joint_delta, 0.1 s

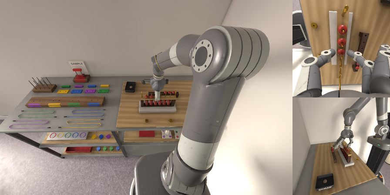R joints 22 17 24 113 -25 57 0, 547 -10 163, 5 -1 -100, 99 -14 6, 36, tips 0 -31 176, 30 117 164, 0 28 178, -30 115 165. Torso joints 757. Base. Camera 17 145 774, 65 -10 -76, -15 -99 0

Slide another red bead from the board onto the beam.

R505485501478500541472501t500500500i500505496m500500500r500506495 B500500500
